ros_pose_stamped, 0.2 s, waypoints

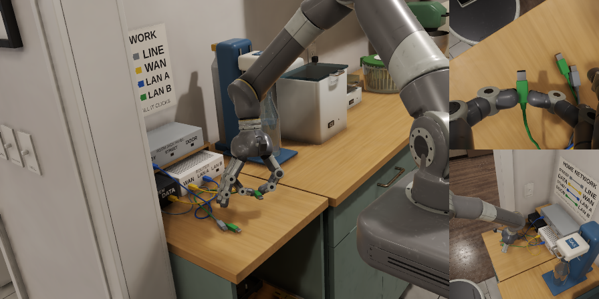R 555 -9 69, -22 23 -95, 53 85 8, 10, tips 0 -19 157, 30 95 176, 0 14 160, -30 94 176. Base. Camera -203 773 662, 68 -62 -38, -70 -71 -10
pose: {position: {x: 0.5547, y: -0.0094, z: 0.0690}, orientation: {x: -0.265, y: -0.951, z: -0.081, w: 0.139}}
gripper: {position: 0.0096}
thumb: {thumb_x: 0.0000, thumb_y: -0.0191, thumb_z: 0.1573}
index: {index_x: 0.0303, index_y: 0.0951, index_z: 0.1760}
middle: {middle_x: 0.0000, middle_y: 0.0138, middle_z: 0.1596}
ring: {ring_x: -0.0303, ring_y: 0.0941, ring_z: 0.1765}
base: {forward: 0.0000, left: 0.0000, turn_left: 0.000}

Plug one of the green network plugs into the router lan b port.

pose: {position: {x: 0.5631, y: -0.0187, z: 0.0809}, orientation: {x: -0.339, y: -0.927, z: -0.091, w: 0.132}}
gripper: {position: 0.0000}
thumb: {thumb_x: 0.0000, thumb_y: -0.0091, thumb_z: 0.1523}
index: {index_x: 0.0303, index_y: 0.0947, index_z: 0.1762}
middle: {middle_x: 0.0000, middle_y: -0.0012, middle_z: 0.1516}
ring: {ring_x: -0.0303, ring_y: 0.0947, ring_z: 0.1767}
